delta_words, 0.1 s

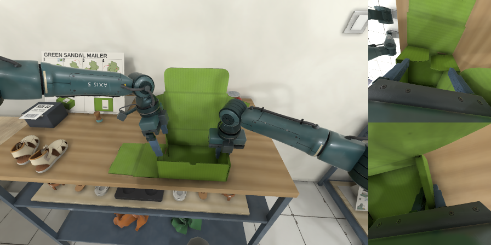R 137 466 411, 1 99 15, 100 0 -7, 20. L -76 401 417, 21 98 -2, 9 0 100, 99. Base. Head 4 38. Camera 496, 0 61 79, 100 0 0

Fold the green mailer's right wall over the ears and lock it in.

R right 6 down 3 tipnear 1 cw 1 tipright 2 close 20 L down 10 near 1 tipaway 0 close 1 B500500500 E499500
